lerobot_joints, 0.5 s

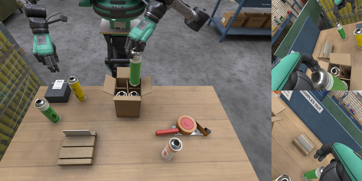R joints 44 81 -40 125 67 -63 30, 444 -279 344, 2 -2 -100, 97 24 1, 57, tips 15 11 124, 23 83 126, 7 82 125, -10 40 66, -21 39 60. L joints 67 46 -47 113 77 -82 9, 457 96 429, 0 -1 -100, -66 75 -1, 47, tips 15 -15 124, 24 -77 126, 7 -77 125, -10 -43 56, -22 -42 51. Torso joints 373. Base. Camera 946 72 784, -62 4 -78, 2 100 3
{"right_j1.pos": 43.9, "right_j2.pos": 81.0, "right_j3.pos": -40.2, "right_j4.pos": 125.1, "right_j5.pos": 67.2, "right_j6.pos": -63.2, "right_j7.pos": 30.0, "right_grip.pos": 59, "right_thumb_x.pos": 15.1, "right_thumb_y.pos": 10.7, "right_thumb_z.pos": 124.4, "right_index_x.pos": 23.2, "right_index_y.pos": 83.0, "right_index_z.pos": 125.8, "right_middle_x.pos": 6.5, "right_middle_y.pos": 82.5, "right_middle_z.pos": 125.4, "right_ring_x.pos": -10.2, "right_ring_y.pos": 40.1, "right_ring_z.pos": 65.9, "right_little_x.pos": -21.4, "right_little_y.pos": 38.9, "right_little_z.pos": 59.5, "left_j1.pos": 67.2, "left_j2.pos": 46.3, "left_j3.pos": -47.1, "left_j4.pos": 112.8, "left_j5.pos": 77.5, "left_j6.pos": -81.8, "left_j7.pos": 8.7, "left_grip.pos": 49, "left_thumb_x.pos": 15.5, "left_thumb_y.pos": -15.1, "left_thumb_z.pos": 124.4, "left_index_x.pos": 23.6, "left_index_y.pos": -76.9, "left_index_z.pos": 125.6, "left_middle_x.pos": 6.6, "left_middle_y.pos": -76.8, "left_middle_z.pos": 125.2, "left_ring_x.pos": -10.1, "left_ring_y.pos": -42.9, "left_ring_z.pos": 55.9, "left_little_x.pos": -21.9, "left_little_y.pos": -41.6, "left_little_z.pos": 50.8, "t1.pos": 373.2, "forward.pos": 0.0, "left.pos": 0.0, "turn_left.pos": 0.0}

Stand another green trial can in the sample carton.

{"right_j1.pos": 44.0, "right_j2.pos": 81.0, "right_j3.pos": -40.2, "right_j4.pos": 125.1, "right_j5.pos": 67.2, "right_j6.pos": -63.2, "right_j7.pos": 30.0, "right_grip.pos": 59, "right_thumb_x.pos": 14.9, "right_thumb_y.pos": 10.5, "right_thumb_z.pos": 124.4, "right_index_x.pos": 23.1, "right_index_y.pos": 83.0, "right_index_z.pos": 125.8, "right_middle_x.pos": 6.5, "right_middle_y.pos": 82.6, "right_middle_z.pos": 125.4, "right_ring_x.pos": -10.2, "right_ring_y.pos": 40.1, "right_ring_z.pos": 65.8, "right_little_x.pos": -21.4, "right_little_y.pos": 39.4, "right_little_z.pos": 59.2, "left_j1.pos": 65.5, "left_j2.pos": 48.1, "left_j3.pos": -49.1, "left_j4.pos": 114.3, "left_j5.pos": 76.5, "left_j6.pos": -78.6, "left_j7.pos": 8.8, "left_grip.pos": 34, "left_thumb_x.pos": 16.8, "left_thumb_y.pos": -29.8, "left_thumb_z.pos": 122.3, "left_index_x.pos": 22.8, "left_index_y.pos": -69.7, "left_index_z.pos": 124.7, "left_middle_x.pos": 6.5, "left_middle_y.pos": -68.5, "left_middle_z.pos": 123.4, "left_ring_x.pos": -10.4, "left_ring_y.pos": -42.3, "left_ring_z.pos": 56.2, "left_little_x.pos": -21.5, "left_little_y.pos": -41.6, "left_little_z.pos": 50.7, "t1.pos": 373.1, "forward.pos": 0.1, "left.pos": 0.0, "turn_left.pos": 0.0}
